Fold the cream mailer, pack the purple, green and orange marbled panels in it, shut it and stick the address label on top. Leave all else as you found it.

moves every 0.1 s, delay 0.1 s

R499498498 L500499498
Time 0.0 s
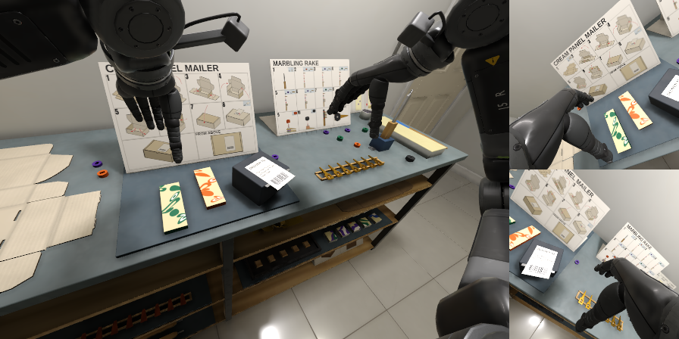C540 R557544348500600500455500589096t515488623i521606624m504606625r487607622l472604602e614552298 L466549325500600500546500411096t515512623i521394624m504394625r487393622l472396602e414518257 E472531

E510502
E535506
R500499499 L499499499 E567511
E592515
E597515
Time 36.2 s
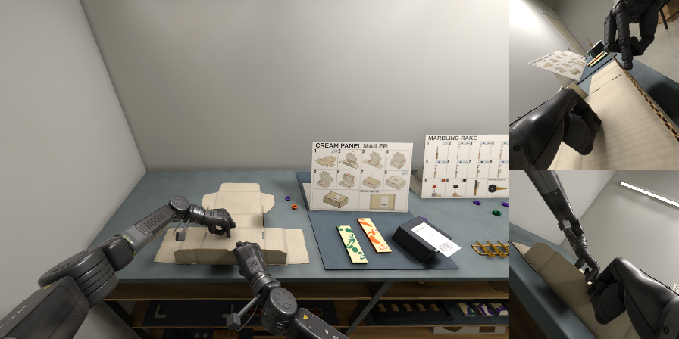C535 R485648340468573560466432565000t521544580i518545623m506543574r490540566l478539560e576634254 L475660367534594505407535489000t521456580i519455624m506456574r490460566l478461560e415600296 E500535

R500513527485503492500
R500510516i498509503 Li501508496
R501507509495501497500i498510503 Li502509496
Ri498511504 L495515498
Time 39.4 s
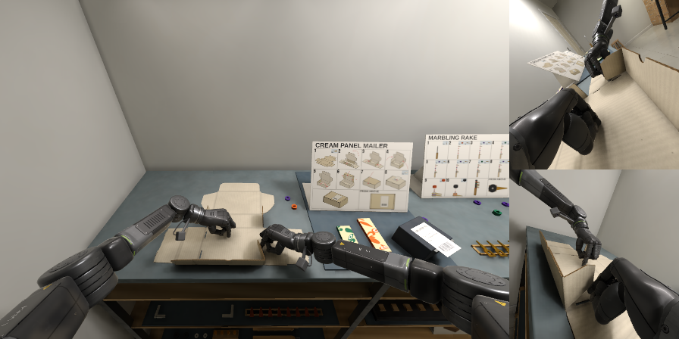C535 R505658351444582505438454563000t521544580i517548625m506544574r490540566l478539560e599597288 L475660366534594504407535489000t521456580i518456623m506456574r490460566l478461560e414600296 E500535

R478501487489489488500
R481501485491489486500
R487500488494492488500
hold
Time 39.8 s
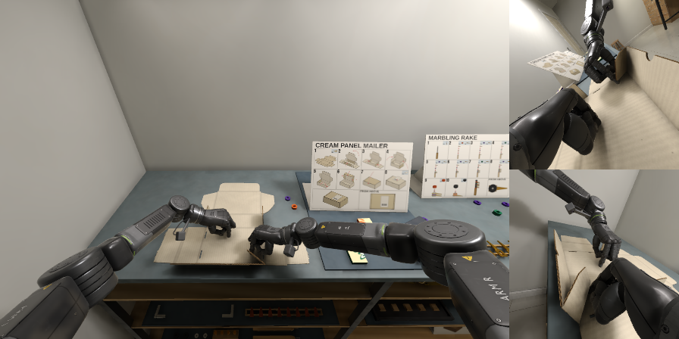C535 R497658346457589484423473558000t521544580i517549625m506544574r490540566l478539560e589582302 L475660366534594504407535489000t521456580i518456623m506456574r490460566l478461560e415600296 E500535

R498500498 L494514497
hold
Ri500499500
hold
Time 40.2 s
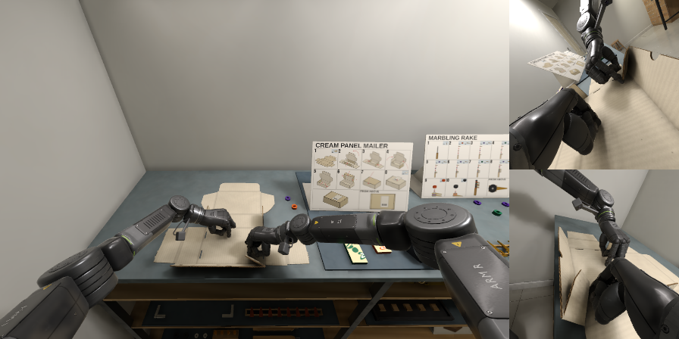C535 R496659344463591481420479556000t521544580i517549625m506544574r490540566l478539560e586577304 L475660366534594504407535489000t521456580i518456623m506456574r490460566l478461560e415600295 E500535

hold
R498499499i500499500
R497499499i500498499
hold
L494513497
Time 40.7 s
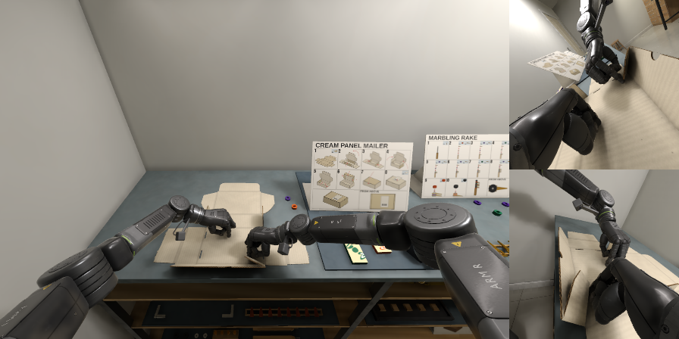C535 R496658344463591481420479556000t521544580i517548625m506544574r490540566l478539560e586577304 L475660366534594504407535489000t521456580i518456623m506456574r490460566l478461560e414600295 E500535

hold
hold
R508498507503504506500i499502501
R516497514507509511500
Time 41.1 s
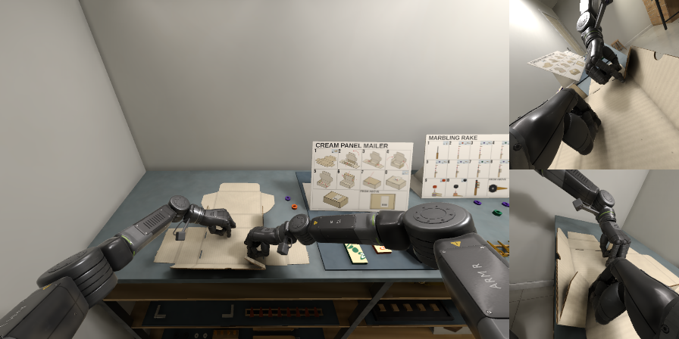C535 R496658344463591481420479556000t521544580i518546624m506544574r490540566l478539560e585577304 L475660366534594504407535489000t521456580i518456623m506456574r490460566l478461560e414600295 E500535

R525498516510512514500
R526497514512512512500
R528497509513513509500
R528496506513514507500i500501500
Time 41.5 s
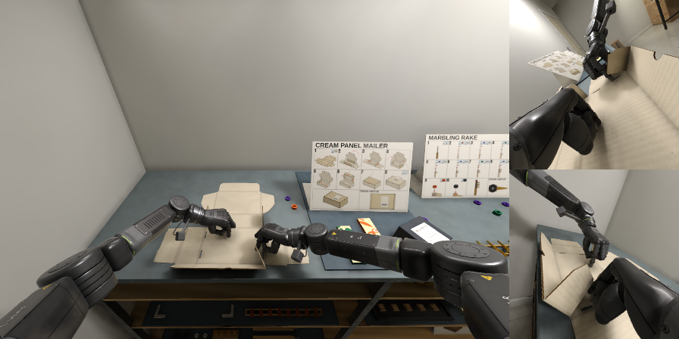C535 R504657351446584500434458562000t521544580i517547624m506544574r490540566l478539560e596591294 L475660366534594504407535489000t521456580i518456623m506456574r490460566l478461560e414600295 E500535

R528497504508515503500
R526497505503516499500
R524496506499518496500i500502501
R522496506496519495500i500502501
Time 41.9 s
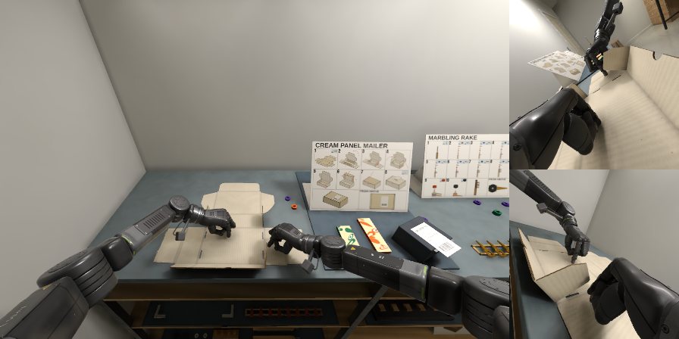C535 R515655353447582519449451570000t521544580i518545624m506544574r490540566l478539560e605599281 L475660366534594504407535489000t521456580i518456623m506456574r490460566l478461560e414600296 E500535

R521496506494520494500e511477506
R521496506493520494500e508474510
R521496506494519493500
R521496506494519493500
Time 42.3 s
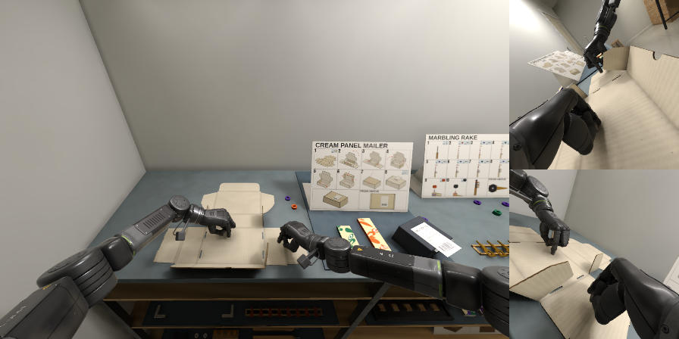C535 R524654356459588525466460585000t521544580i518547624m506544574r490540566l478539560e610592281 L475660366534594504407535489000t521456580i518456623m506456574r490460566l478461560e414600296 E500535

R522497506494519493500
R523497506494518492500
R530499504495514488500
R535500503497509485500e506482502
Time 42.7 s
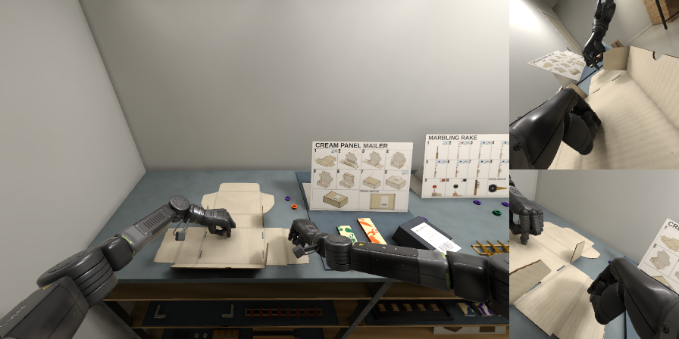C535 R534653358474593527485469594000t521544580i518547624m506544574r490540566l478539560e612585283 L475660366534594504407535489000t521456580i518456623m506456574r490460566l478461560e414600296 E500535

R537505501498504484500e508484499
R533509501499501486500e506490498
R520516500500500491500e501501499
R507518501500500495500
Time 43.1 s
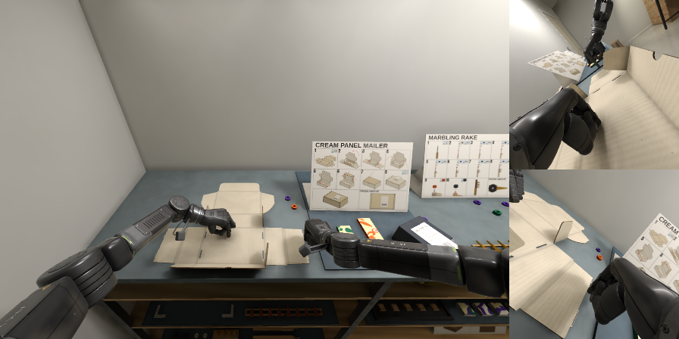C535 R549656358494597525485474595000t521544580i518547624m506544574r490540566l478539560e614580283 L475660366534594504407535489000t521456580i518456623m506456574r490460566l478461560e414600295 E500535

R496515500
R492505501
R491501500
R491501500i499501500
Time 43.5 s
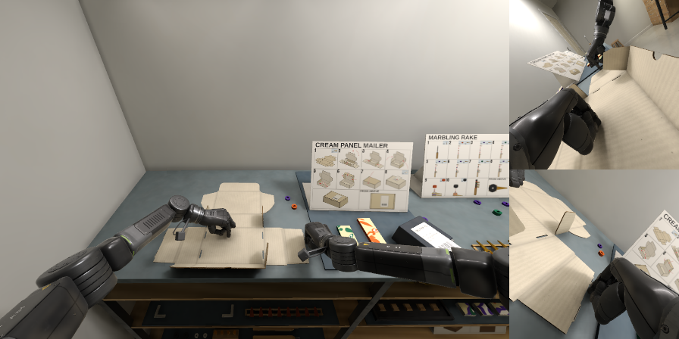C535 R549660358496597525485474595000t521544580i518547624m506544574r490540566l478539560e612582284 L475659366534594504407535489000t521456580i518456623m506456574r490460566l478461560e414600295 E500535

R493501500
hold
hold
R495496499500499506500i499503501
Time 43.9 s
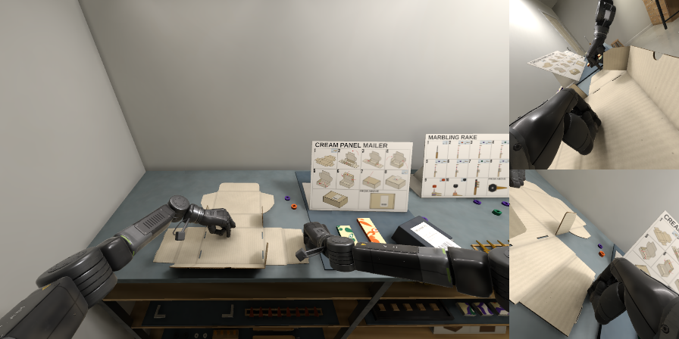C535 R548660358497597526485474595000t521544580i517546624m506544574r490540566l478539560e611582285 L475659366534594504407534489000t521456580i518456623m506456574r490460566l478461560e414600296 E500535

R495492499500499511500
R497489500500500514500
R497488500500500514500i499503501
R496488500500499515500
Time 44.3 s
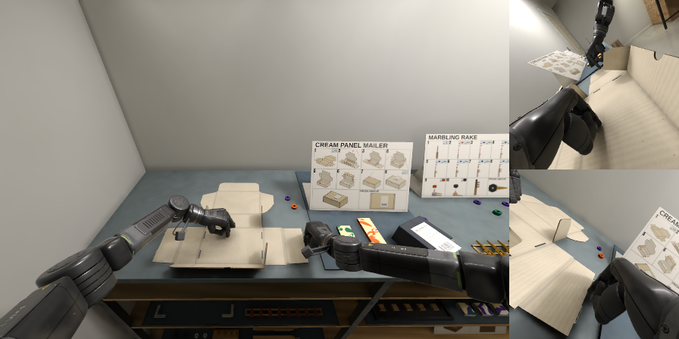C535 R548658358484595525489473596000t521544580i517547624m506544574r490540566l478539560e614582282 L474659366534594504407534489000t521456580i519459622m506456574r490460566l478461560e414599295 E500535

R495488500501499517500
R494488501501500518500
R494489501500500518500i500501500 Li501505498
R494487501500500518500i500499500 Li501505498
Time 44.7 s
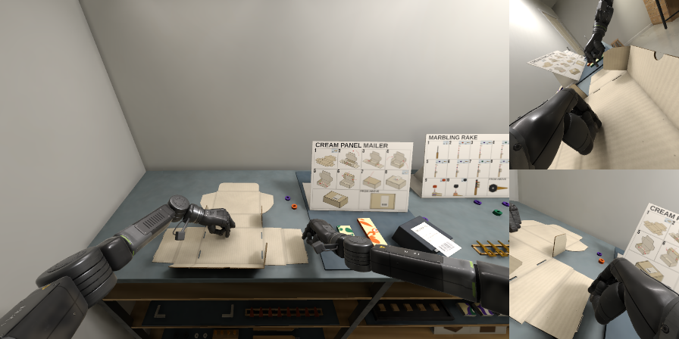C535 R546653358464589526495470595000t521544580i517550625m506544574r490540566l478539560e618584276 L475659366534594504407534489000t521456580i519460621m506456574r490460566l478461560e414599296 E500535

R492487500500500518500i500499500 Li501504498
R489487500501500516500i500499500 Li502507496
R488488501501500514500 Li502507496
R490491501500500509500 Li501505497
